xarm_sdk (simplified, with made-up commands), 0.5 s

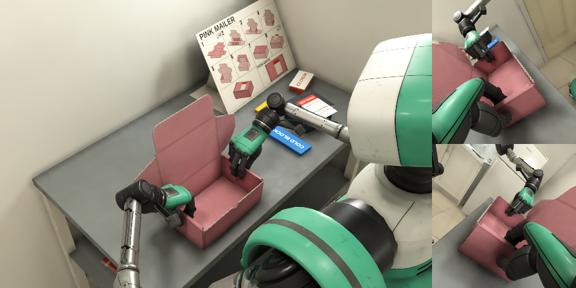R 479 -141 57, -1 33 -94, -10 94 33, 4, tips 16 38 123, 23 56 124, 6 57 123, -10 44 58, -22 41 52. L 456 89 58, 0 -9 -100, -11 99 -8, 3, tips 15 -38 122, 23 -55 124, 6 -56 124, -10 -43 56, -22 -42 51. Base. Camera -145 510 983, 55 -49 -67, -66 -75 0
right.set_servo_cartesian([478.7, -140.8, 56.6, 160.5, 1.4, -174.4])
right.set_gripper_position(35)
right.move_thumb(15.8, 37.6, 122.5)
right.move_index(23.4, 56.5, 123.7)
right.move_middle(6.4, 56.7, 123.4)
right.move_ring(-10.2, 44.4, 57.7)
right.move_little(-21.9, 40.8, 51.7)
left.set_servo_cartesian([455.9, 89.4, 57.9, -175.1, -0.6, -173.6])
left.set_gripper_position(23)
left.move_thumb(15.3, -37.9, 122.2)
left.move_index(22.7, -55.2, 124.2)
left.move_middle(5.9, -55.7, 124.1)
left.move_ring(-9.8, -43.0, 56.3)
left.move_little(-22.3, -42.1, 51.2)
base.move(0.0, 0.0, 0.0)

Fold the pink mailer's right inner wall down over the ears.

right.set_servo_cartesian([479.9, -140.4, 54.2, 150.8, 0.4, -175.0])
right.set_gripper_position(0)
right.move_thumb(20.2, 76.5, 99.3)
right.move_index(20.3, 40.6, 116.2)
right.move_middle(4.8, 41.6, 115.2)
right.move_ring(-10.1, 43.4, 56.3)
right.move_little(-21.5, 41.0, 51.4)
left.set_servo_cartesian([456.2, 89.9, 49.7, -175.4, -1.0, -173.5])
left.set_gripper_position(0)
left.move_thumb(19.9, -73.9, 101.2)
left.move_index(18.8, -33.7, 112.9)
left.move_middle(4.7, -36.7, 113.2)
left.move_ring(-9.9, -43.0, 56.3)
left.move_little(-22.0, -42.2, 51.2)
base.move(0.0, -0.1, 0.0)
